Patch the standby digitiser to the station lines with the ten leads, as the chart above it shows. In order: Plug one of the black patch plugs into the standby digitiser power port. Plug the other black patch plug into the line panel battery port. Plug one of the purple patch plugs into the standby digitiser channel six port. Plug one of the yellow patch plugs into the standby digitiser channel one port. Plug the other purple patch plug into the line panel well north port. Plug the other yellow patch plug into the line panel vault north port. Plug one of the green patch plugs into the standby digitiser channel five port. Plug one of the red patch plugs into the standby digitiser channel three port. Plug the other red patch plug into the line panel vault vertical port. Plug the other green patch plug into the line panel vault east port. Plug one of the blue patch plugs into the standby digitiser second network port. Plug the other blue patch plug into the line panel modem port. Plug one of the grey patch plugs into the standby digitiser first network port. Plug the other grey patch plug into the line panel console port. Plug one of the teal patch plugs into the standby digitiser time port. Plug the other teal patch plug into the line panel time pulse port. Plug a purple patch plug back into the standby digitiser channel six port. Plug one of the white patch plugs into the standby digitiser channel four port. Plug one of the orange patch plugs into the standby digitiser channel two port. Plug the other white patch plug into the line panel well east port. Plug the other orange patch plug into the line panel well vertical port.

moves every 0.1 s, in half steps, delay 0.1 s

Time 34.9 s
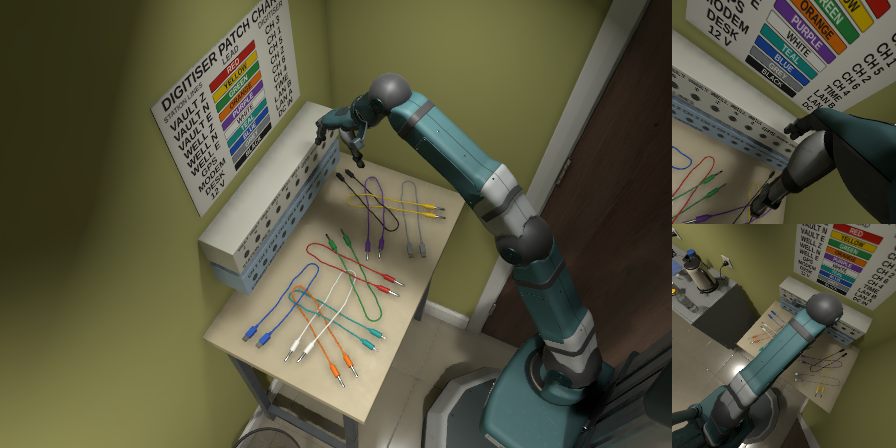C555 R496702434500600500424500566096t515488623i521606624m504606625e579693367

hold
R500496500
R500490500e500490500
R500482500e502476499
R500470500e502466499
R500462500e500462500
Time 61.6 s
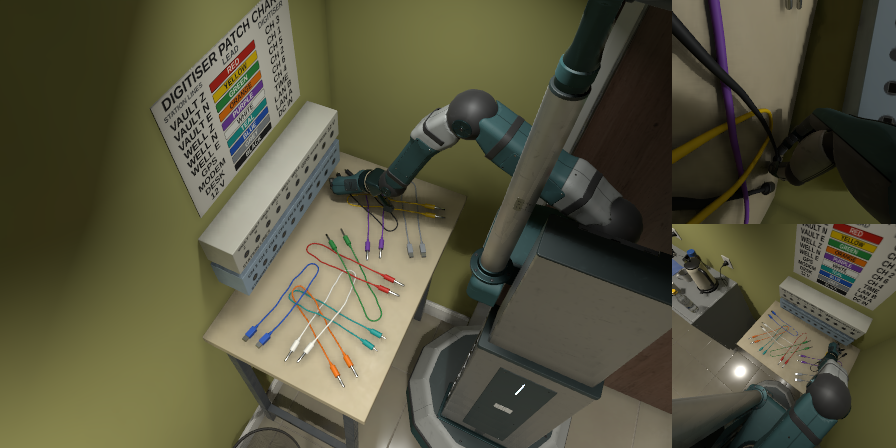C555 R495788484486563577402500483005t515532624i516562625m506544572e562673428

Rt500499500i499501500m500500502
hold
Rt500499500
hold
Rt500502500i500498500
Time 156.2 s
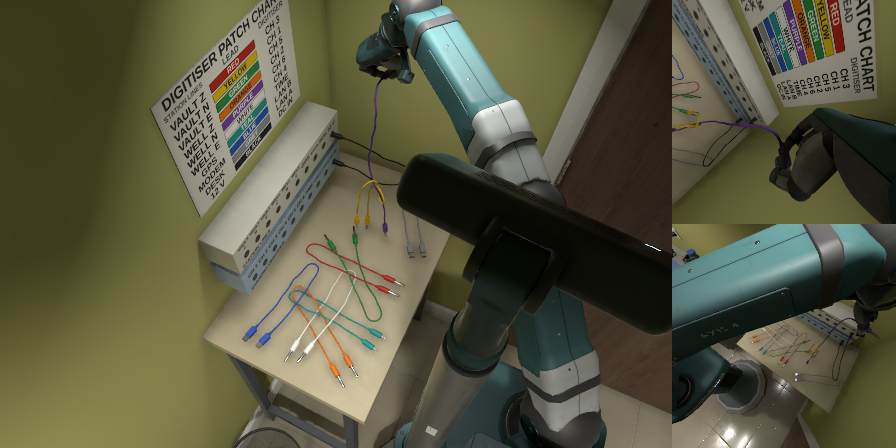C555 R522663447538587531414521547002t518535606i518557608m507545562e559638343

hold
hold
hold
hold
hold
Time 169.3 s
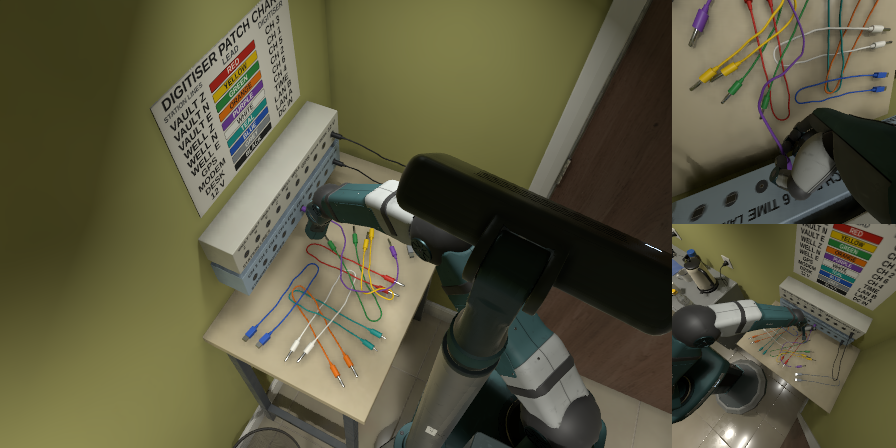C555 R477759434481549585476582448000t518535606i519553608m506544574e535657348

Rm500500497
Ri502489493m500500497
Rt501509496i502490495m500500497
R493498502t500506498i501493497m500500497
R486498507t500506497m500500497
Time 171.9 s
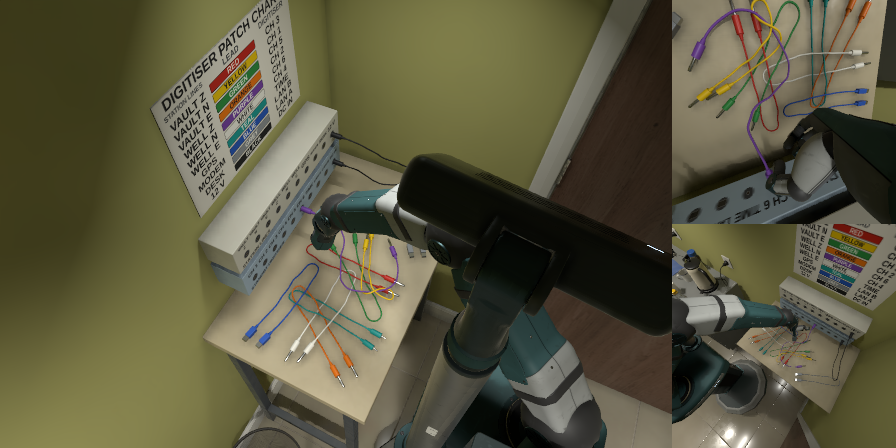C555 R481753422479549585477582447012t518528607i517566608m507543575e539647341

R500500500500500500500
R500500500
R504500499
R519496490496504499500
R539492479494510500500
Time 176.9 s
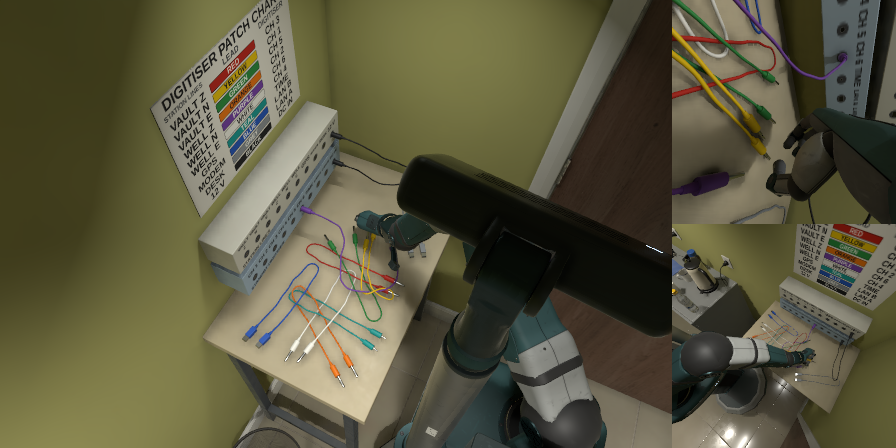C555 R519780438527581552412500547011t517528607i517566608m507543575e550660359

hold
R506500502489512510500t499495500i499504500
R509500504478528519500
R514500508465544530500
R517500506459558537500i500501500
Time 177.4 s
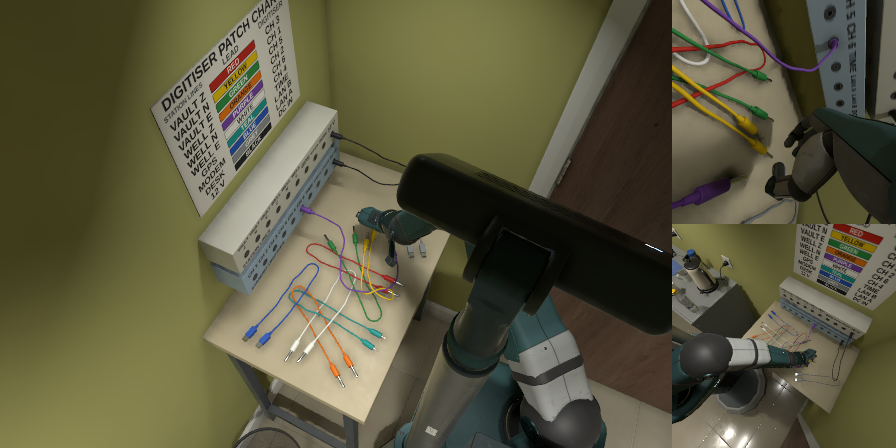C555 R520781438525589539419497559017t517524607i517569608m507543575e551659359

R515500504465552532500
R510500503476538523500
R505500503487520511500
R504500501495506503500
hold
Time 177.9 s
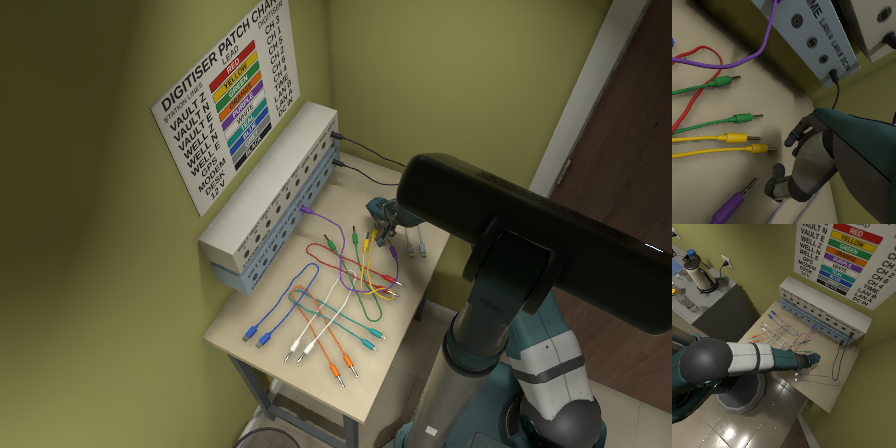C555 R522781438514599508446500584018t517523607i517570608m507543575e553659360

hold
R481520495502496501500
R465540491502492501500
R474538495
R492528498
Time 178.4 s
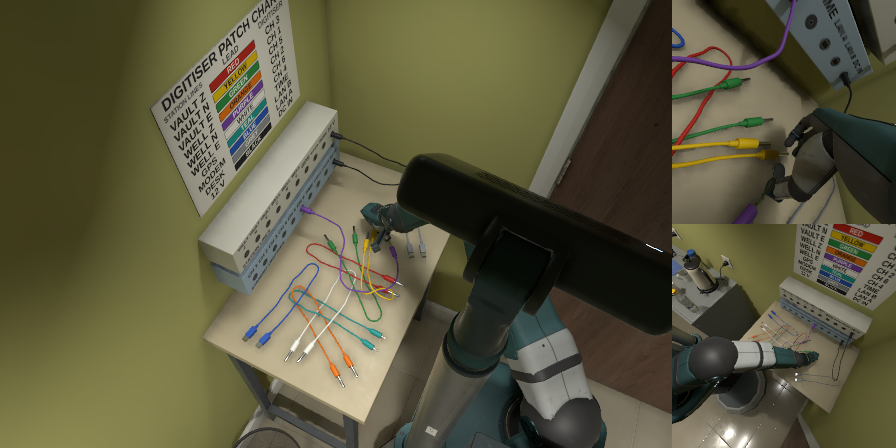C555 R518787437513599509443500582018t517523607i517570608m507543575e551663362

R501522498
R500520500
R498514499
hold
hold
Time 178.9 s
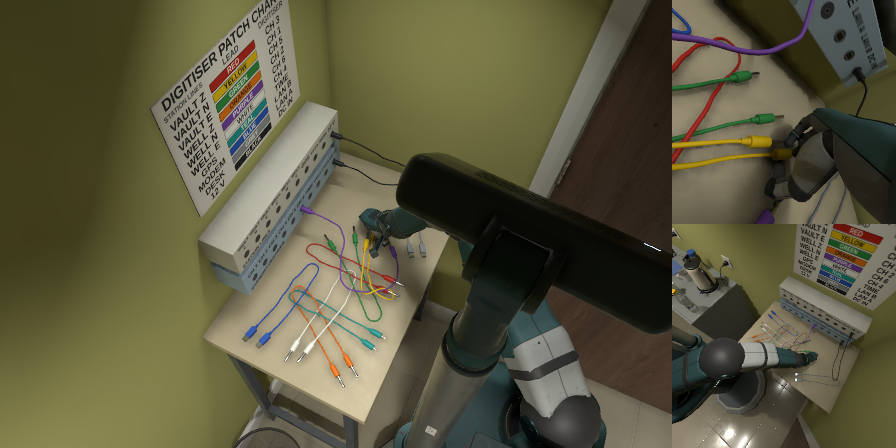C555 R518792437513599510443500582018t517523607i517570608m507543575e550667364

Ri500501500
R500500500501496498500t501505500i501495500
R501500498509480488500
R499500496518464478500
R499500496525456474500i500495501
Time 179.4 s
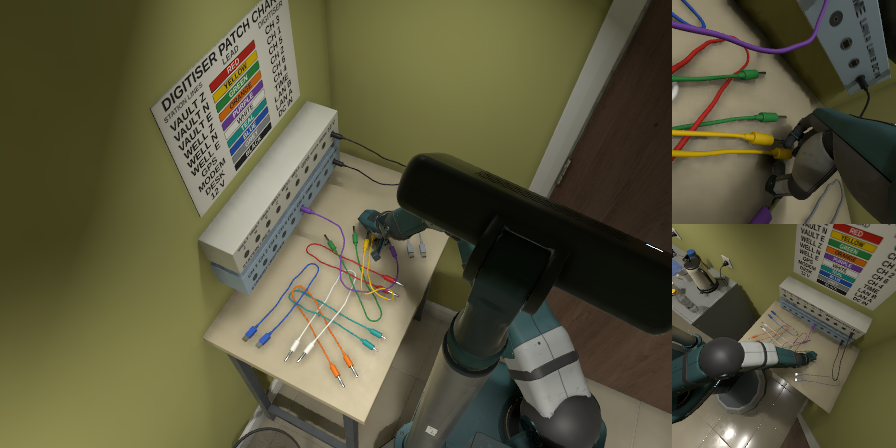C555 R518792437518597516435499576012t517527607i518566607m507543575e549667363

R499500498530456473500t500502500
R499500496533460476500i500495500
R498502493537462477500t500503500i501495500
R498502493541466478500t500503500i501494500
R499502496540470479500t500504500
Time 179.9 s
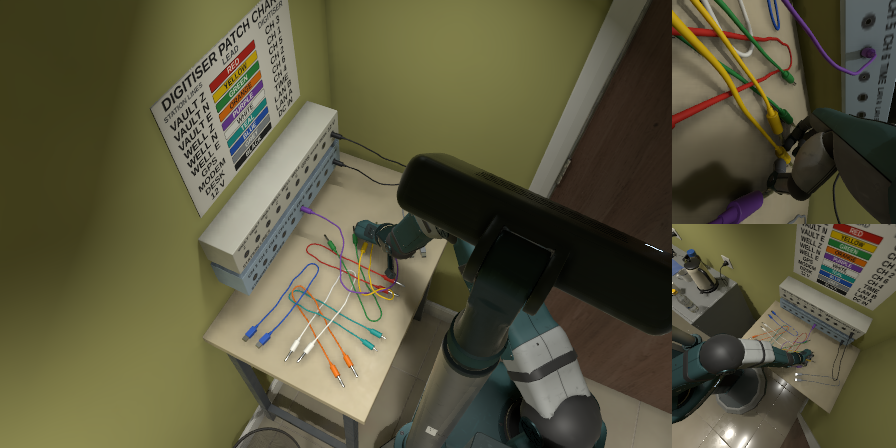C555 R517791437527580554411499545006t517531607i518560608m507543575e547667363

R501502498524482488500t500500499i500499499
R502502499509494496500t500502498i500497497m500500499
R502502501t501505497i501494496m500500497
hold
Rt501503499i501496498m500500497
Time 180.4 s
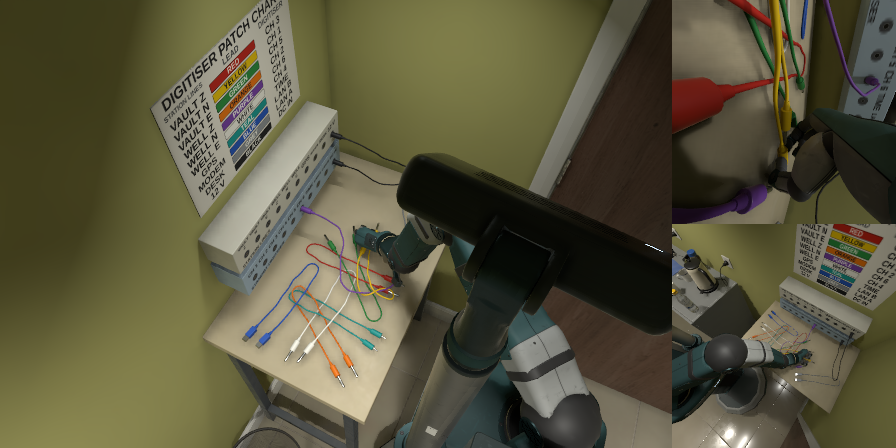C555 R517791437526568568406500535003t518533606i518558608m507543573e546670363

Rt500502499i501495498m500500497
Rm500500497
Rt500503499m500500497
Rt500503498i501493497m500500497
Rt500504498i501493496m500500497
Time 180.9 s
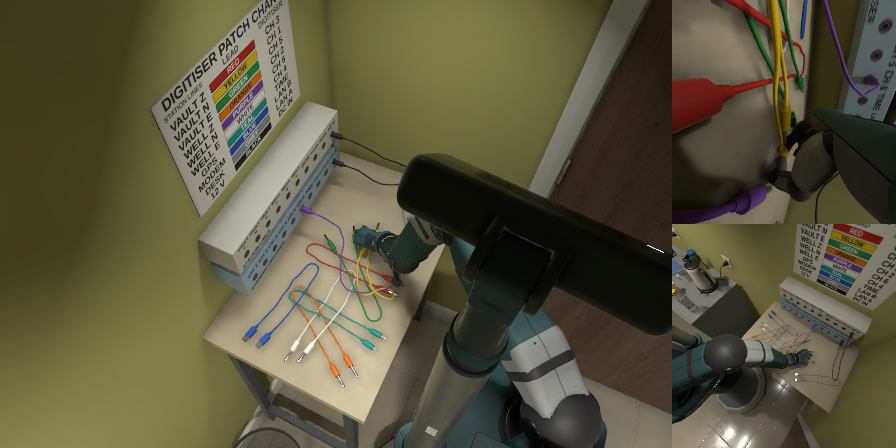C555 R517790437526568568406500535002t518533606i518558608m507544568e546670363

Rt500505497i501492495m500500497
Rt500506497i502491495m500500497
Rt501511494i503487492m500501498
Rt501515492i503484489m500501498
Rt501513493i503485491
Rt502515492i504483489m500501499
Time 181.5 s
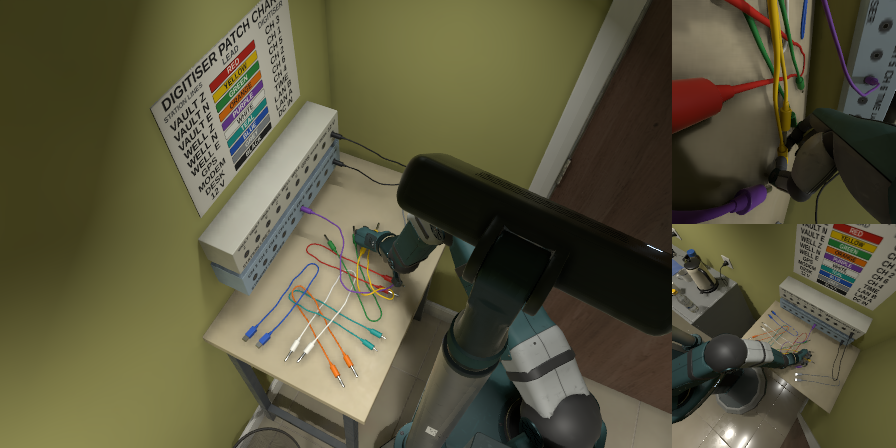C555 R517790437526568568406500535003t518533606i518558608m507544564e546670363

R502502501t502516492i503482489
hold
hold
hold
hold
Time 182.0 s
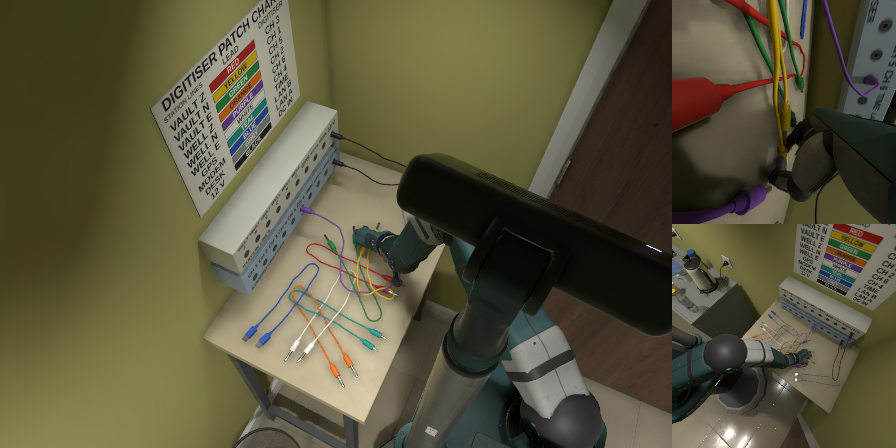C555 R517790437526568568406500535003t518533607i518558609m507545563e546670363

hold
hold
R502486499498496493500
R506466493496492484500
R508440484493486478500t501515492i504484489
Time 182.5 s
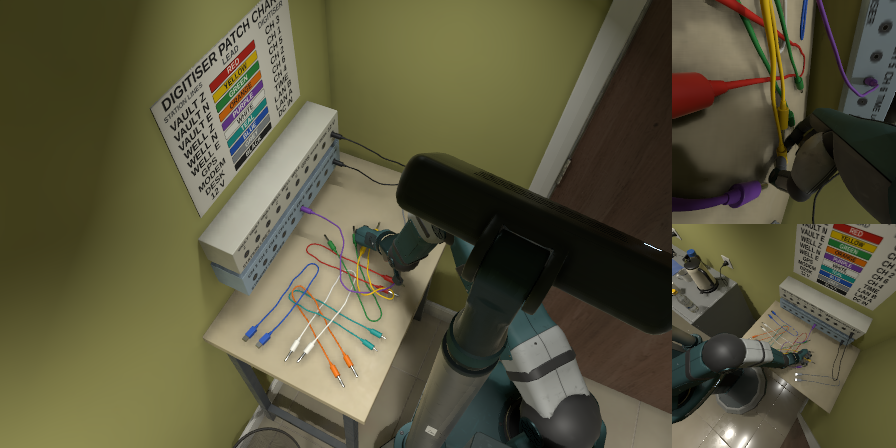C555 R518788437527568568406504533003t518533607i518557609m507545563e546669363

R510422476493482471500t500511494i503487491m500500499
R510418463493478471500
R508420454492478473500t500513493i503485490
R504426445491478477500t501515492i504484489
R502430438493480480500t501516490i504482487
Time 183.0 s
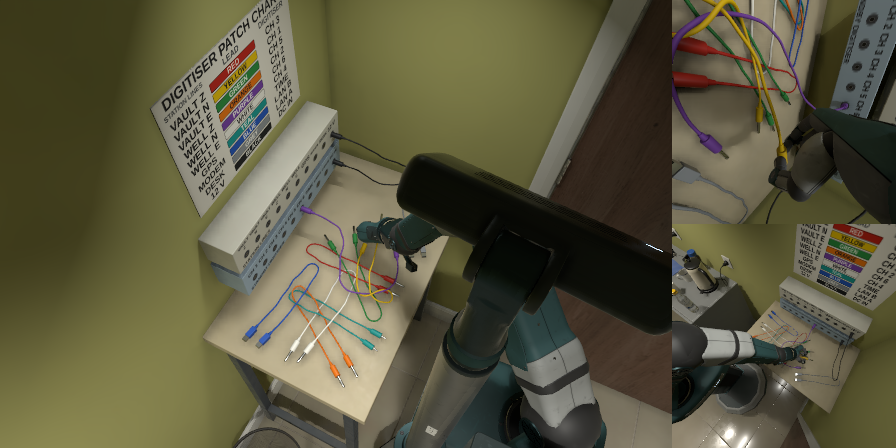C555 R520768427531565570405529514003t518533607i519557609m507545562e551649351

R501434434494480482500t501516491
R498438429494478484500m500500501
R494442428494478484500
R490442427495478486500
R486444426497476487500
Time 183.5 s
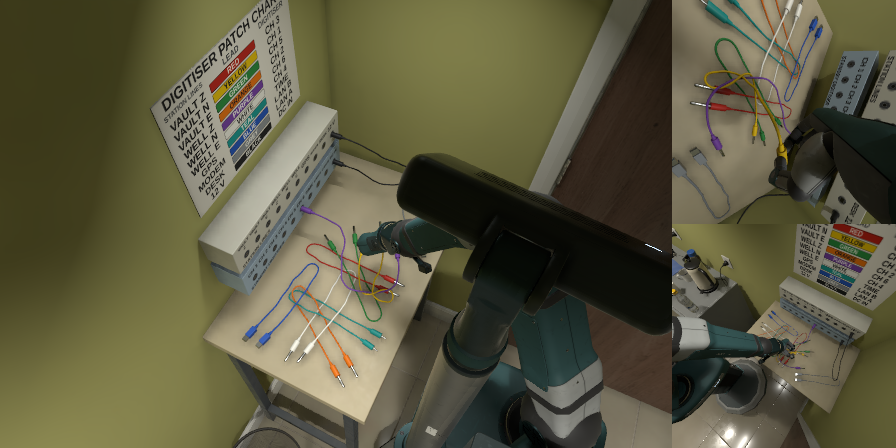C555 R519750409526563573411544494003t518533607i518557609m507545563e556632332

R482446425495476486500
R478446424495474488500
R474448425497474489500
R470450424497472489500
R468450424497470489500
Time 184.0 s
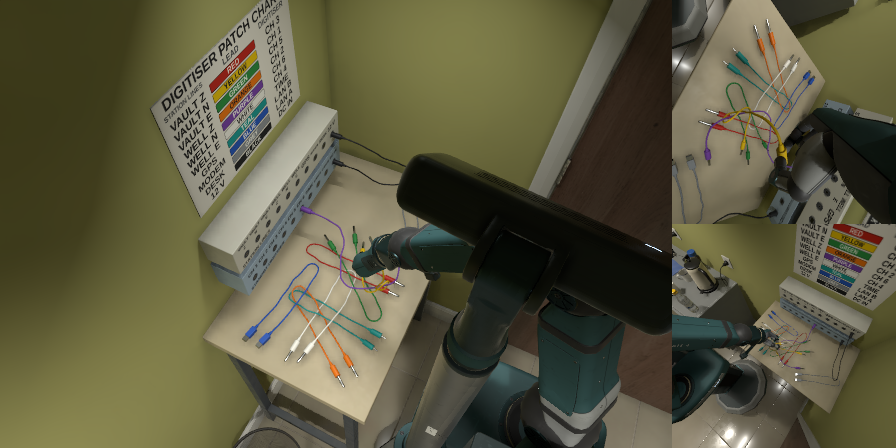C555 R513735388515563576420554472003t518533607i518557609m507545563e564623312

R466450425497470489500
R464452424499470489500
R460452423498468491500
R460454423498468491500
R458454423499468489500
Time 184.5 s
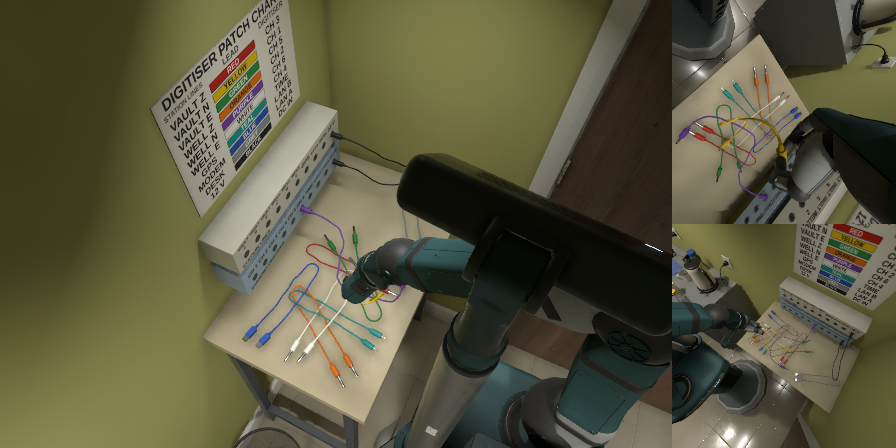C555 R503722368498563578438560450003t518533607i518557609m507545563e574620298

R458454423499466489500
R458454423500466492500
R459456425500468492500
R468466440500476494500
R476476459499484496500
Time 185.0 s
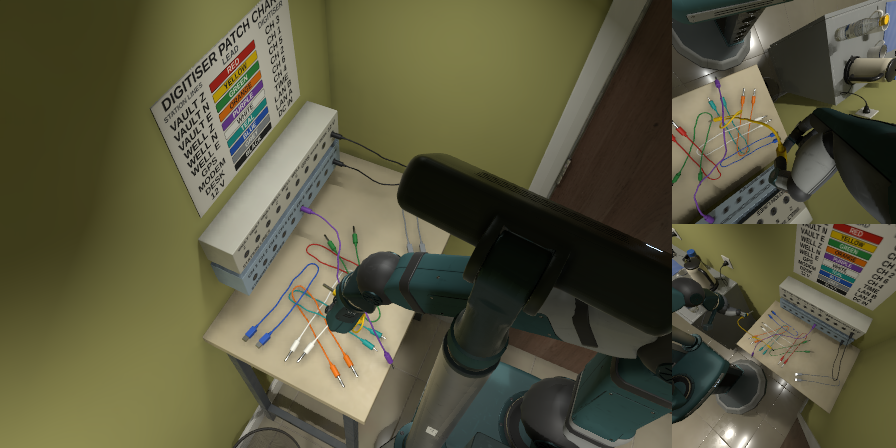C555 R493710349480563575461565435003t518533607i518557609m507545563e582620292

R485488478499492498500t501514492i504483488
R494496490t500510495i503487491m500500499
Rt499506497i502490493
hold
hold
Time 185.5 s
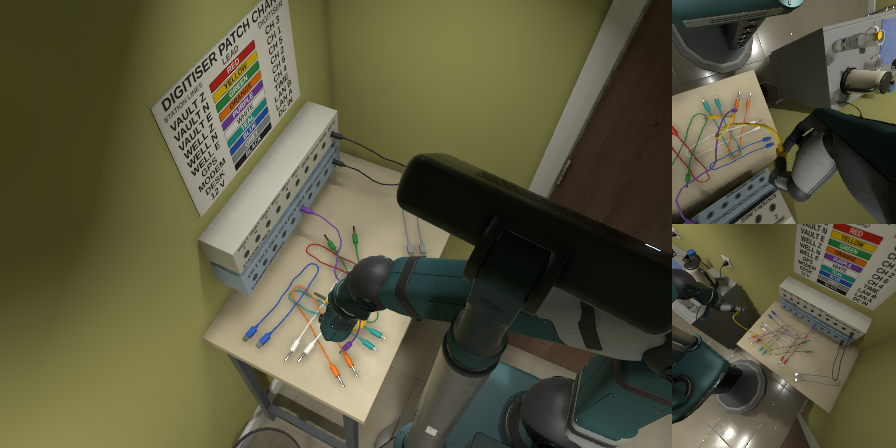C555 R490708345478564574465565433003t518533607i518557609m507545562e582620291

hold
R499500498
hold
hold
hold
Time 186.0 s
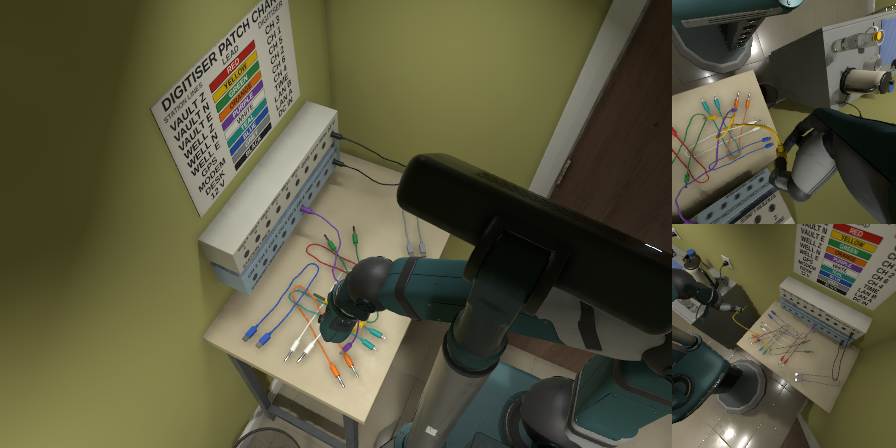C555 R490708345478564573465565433003t518533607i518557609m507545562e582620292

hold
hold
hold
hold
hold
hold
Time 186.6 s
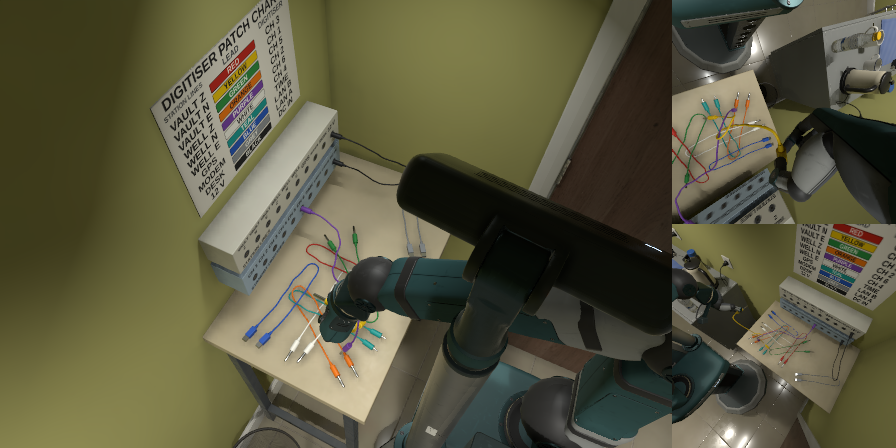C555 R490708345478564573465565433003t518533607i518557609m507545562e582620292

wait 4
B496500500
B485500500
B470500500
R496498493 B456500500
B448500501
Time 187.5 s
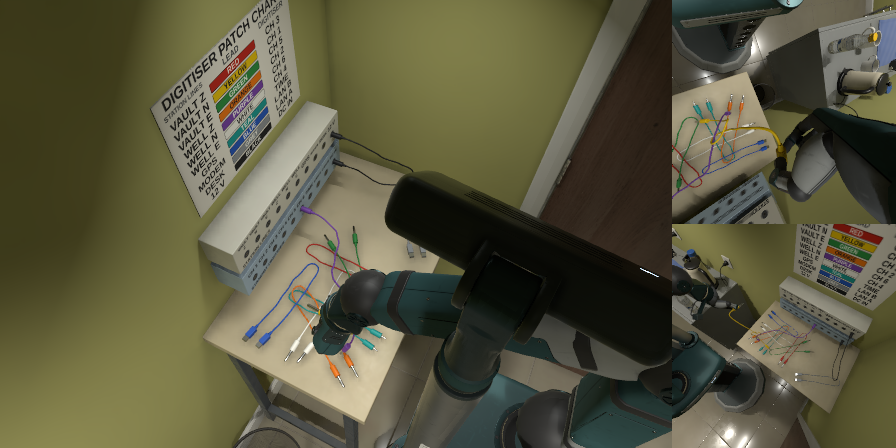C555 R486708337477564573465565432003t518533607i518557609m507545562e579620286

B446500501
B449500500
B457500500
Rt501508496i501493498m500500501 B470500500
Rt502507497i501496500 B486500500
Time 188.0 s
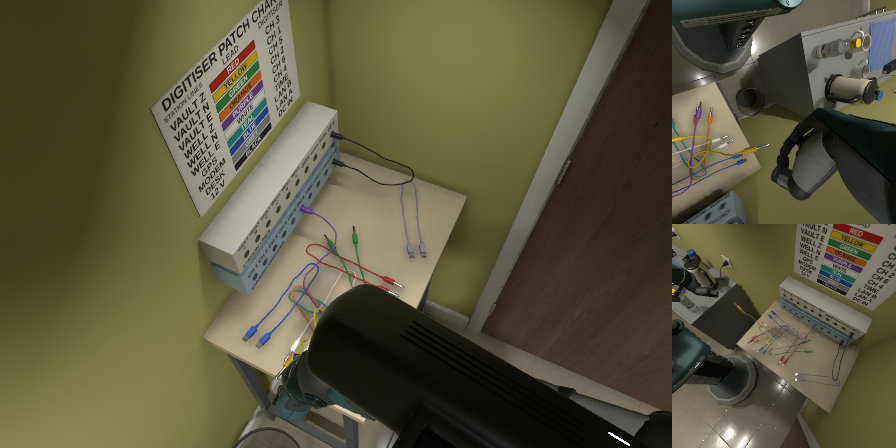C555 R473708313478564574466565433000t517537605i520550603m507545562e566620262

Rt500502502i499501504m499498512 B501500500
Rt500502502
Rt500503501
Rt501501499
Rt501505497i501495497m500501500
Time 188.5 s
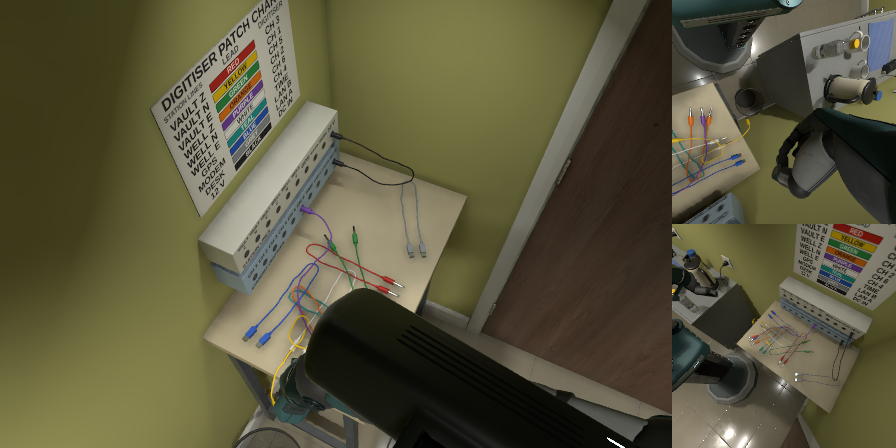C555 R473708312477564573465565433000t517539607i519551608m506543573e565620259

Rt502509494i502491494m500500497
Rt502512493i502489493
Rt502511494m500500497
Ri502491494m500500497
Rm500500497
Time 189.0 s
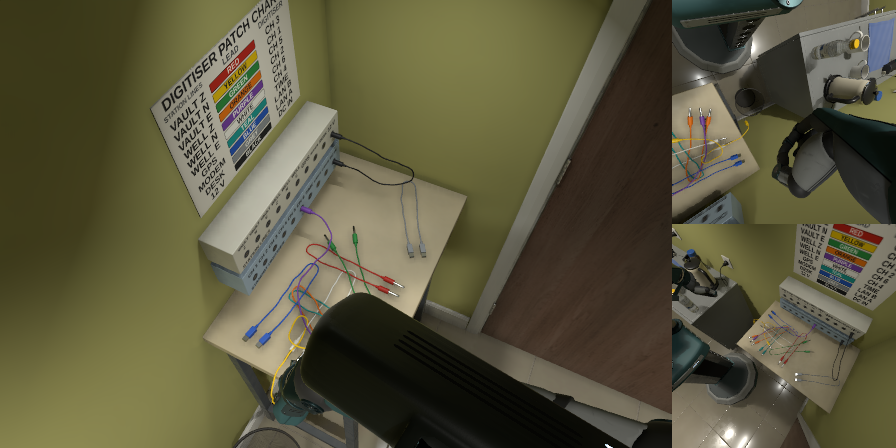C555 R473708312478564573465565433000t518540606i520550607m506543570e565620259

Rm500500497
Rm500500497
Rm500500497
Rm500500497
Rm500501498
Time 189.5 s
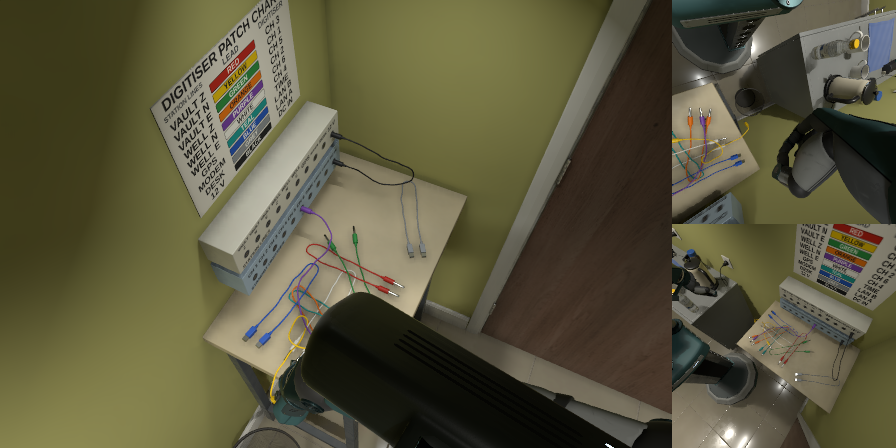C555 R473708312477564573465565433000t517540606i519550607m506543565e565620259

Rm500501498
Rt503515491i503487491m500501499
Rt503517489i503486489m500501499
hold
hold
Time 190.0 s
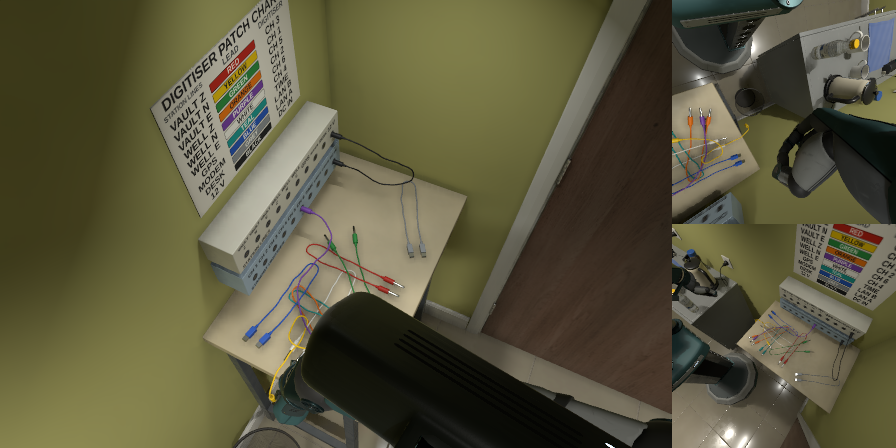C555 R473708312477564573465565433000t517540606i520550607m506545563e565620259

hold
hold
hold
hold
hold
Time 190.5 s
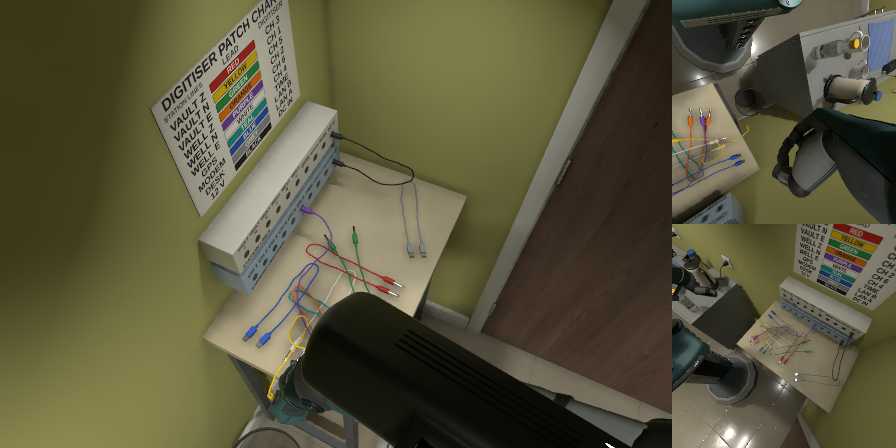C555 R473708312477564573465565433000t517541606i520550607m506545563e565620259

hold
hold
hold
hold
hold
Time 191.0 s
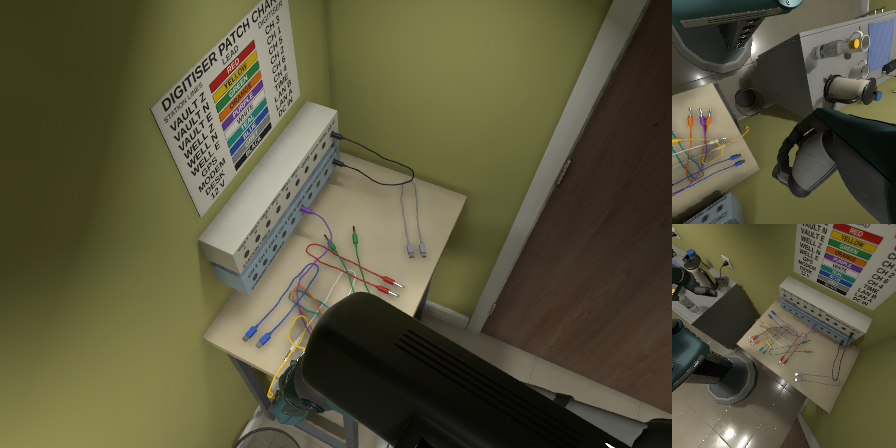C555 R473708312477564573465565433000t517541606i520550607m506545563e565620259

hold
hold
hold
hold
hold
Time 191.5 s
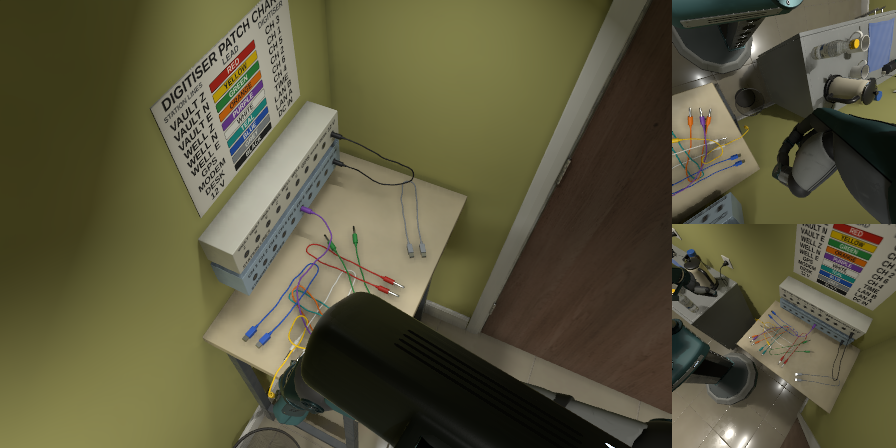C555 R473708312477564573465565433000t517541606i520550607m506545563e565620259

hold
hold
hold
hold
hold
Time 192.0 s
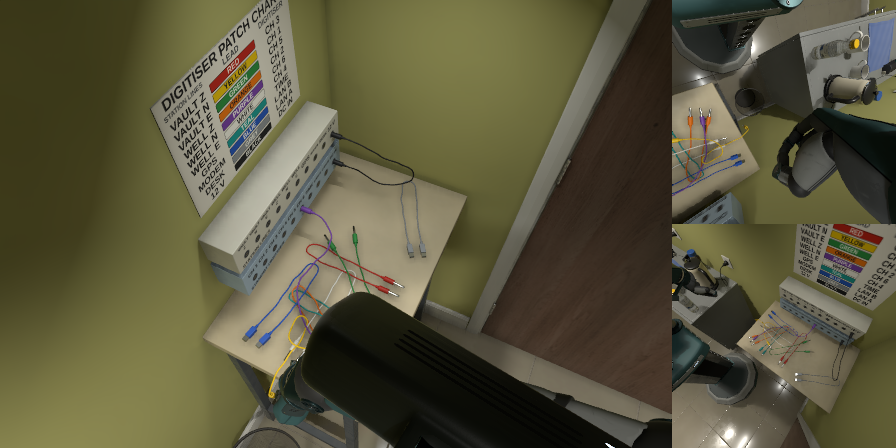C555 R473708312477564573465565433000t517541606i520550607m506545563e565620259

hold
hold
hold
hold
hold
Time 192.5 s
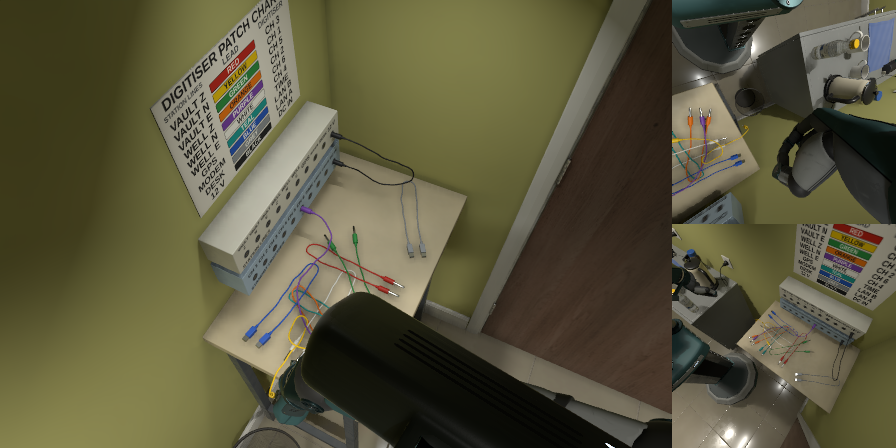C555 R473708312477564573465565433000t517541606i520550607m506545563e565620259

hold
hold
R493522502501506511500i503486490
R484548506502514523500t502510494i502493494m500500502
R473578509503522536500t500496500i499508499m500497504
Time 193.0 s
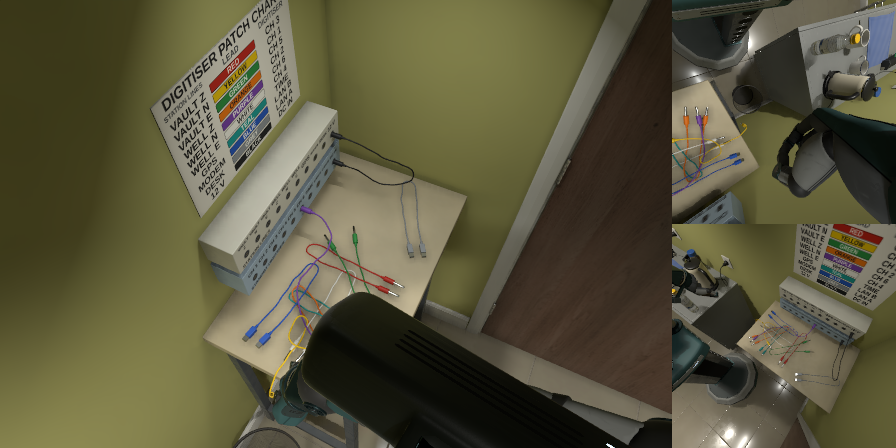C555 R472711313477562575459564434000t517541606i520550607m506545563e565620259

R464602511502526550500t499484501i498517501m500499509
R462614511500528556500t498481501i497521501m500499506
R465614509498524555500t499485501
R467614506497520551500t500492500m500500504
R472612505496516548500
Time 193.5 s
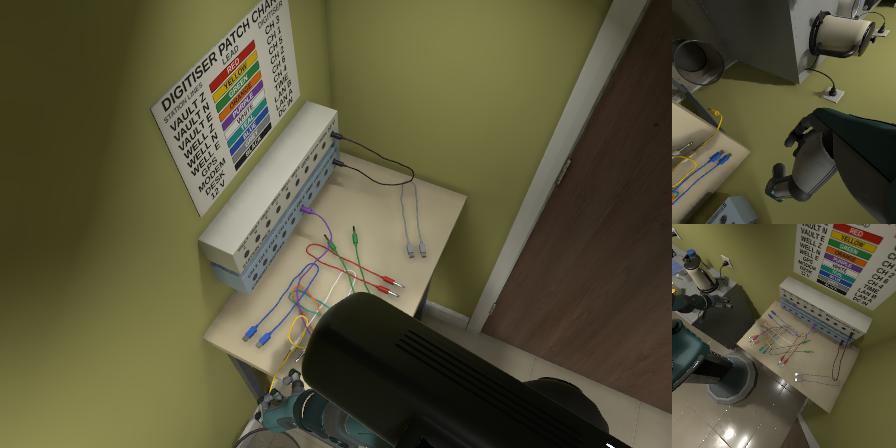C555 R462739317470551581422535449019t516523607i517571608m506543571e543622269

R476610504497512543500
R481608503497508534500
R485606502497506528500
R487602501498504524500
R489600501497504518500
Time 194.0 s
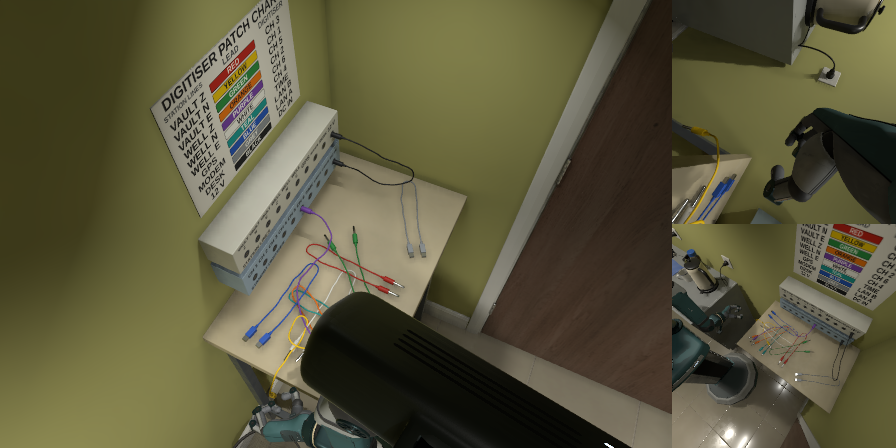C555 R456768319463543582410505457022t517521607i517572608m506543574e504649288

R494598500499502512500
R498594499500500506500
R499592498499500504500
R499590498
R501584498
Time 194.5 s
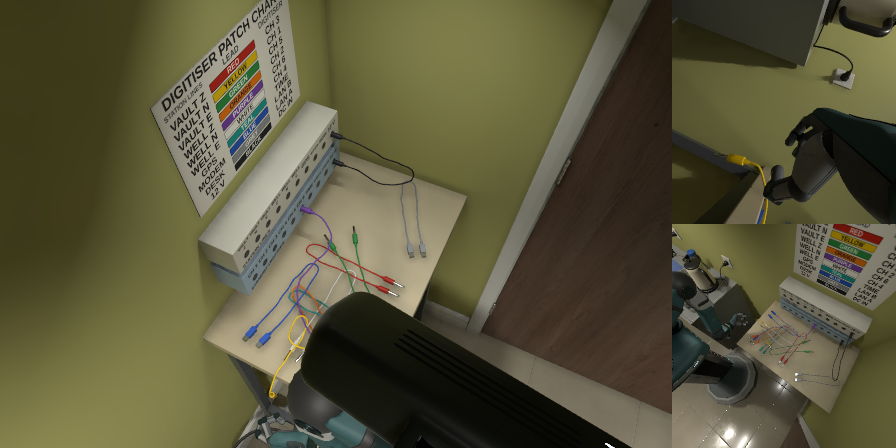C555 R454797319461540583409497458022t517521607i517572608m506543574e487686296

R501564498
R501544496
R501522498
hold
hold
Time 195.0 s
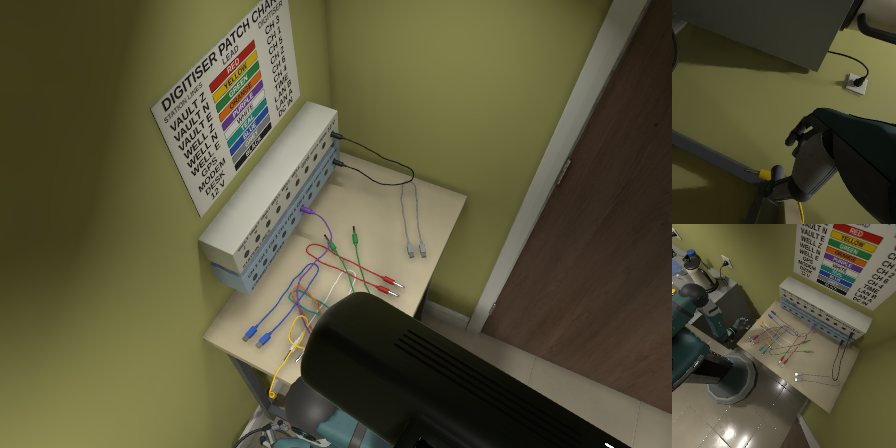C555 R454807319460540583409497458022t517521607i517572608m506543574e485696297

hold
R495498519502502499500
R488498540503506497500
R485498550503506497500
R486498546503506497500
R491498529
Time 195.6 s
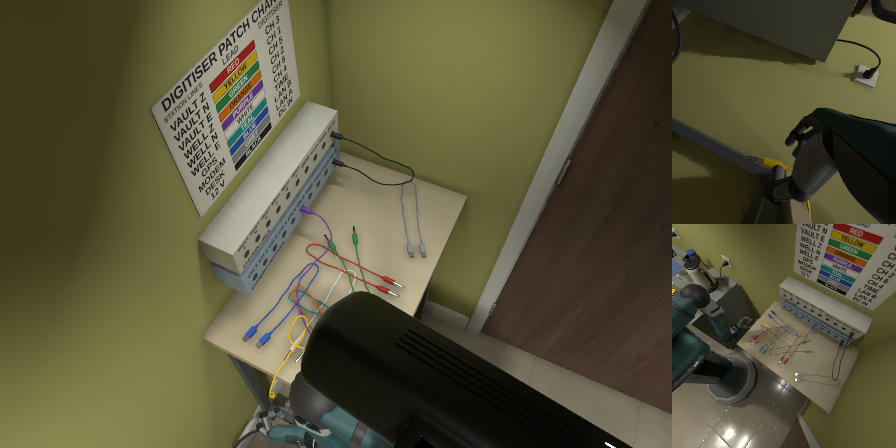C555 R452807328465539585408500462022t517521607i517572608m506543574e487695300

hold
R502500501
R502500501500500500500
hold
hold
R496504509502500499500
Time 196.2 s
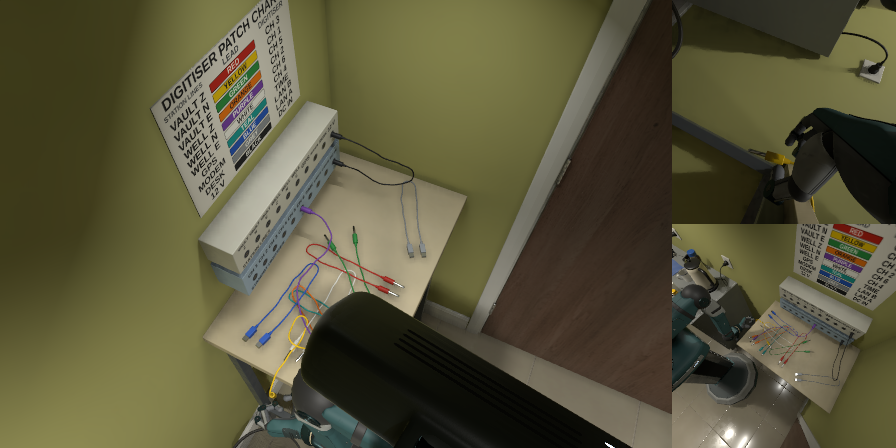C555 R451807330466539585407501463022t517521607i517572608m506543574e488694301

R491508520505500497500
R488508524505502497500
R488508522505500497500
R495504513
hold
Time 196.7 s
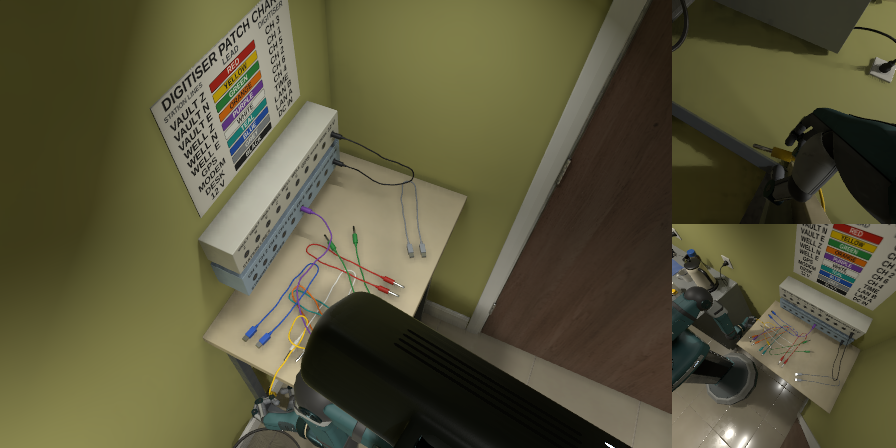C555 R449809335467536587407504463022t517521607i517572608m506543574e489696303

R500500500500500500500
hold
hold
hold
Rt501505500i501495500
hold
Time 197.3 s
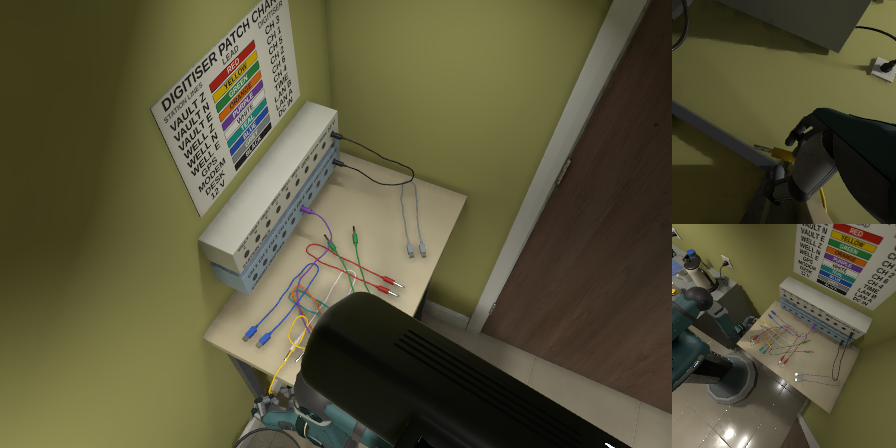C555 R449809335467536587407504463022t517521607i517572608m506543574e489696303

Ri501495500
Ri500495500
Rt500502499i500495500
Ri501495500
Rt500503500i501495500
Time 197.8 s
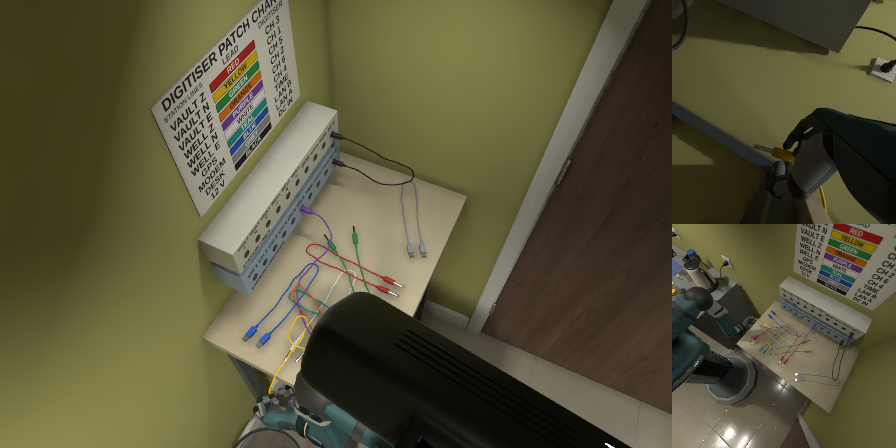C555 R449809335467536587407504463012t518527606i518564608m506543574e489696303

Rt500503500i501495500
Rt500504500i500495500
Rt500504500i500495500
Rt500504500i500495500
Rt500504500i500495500
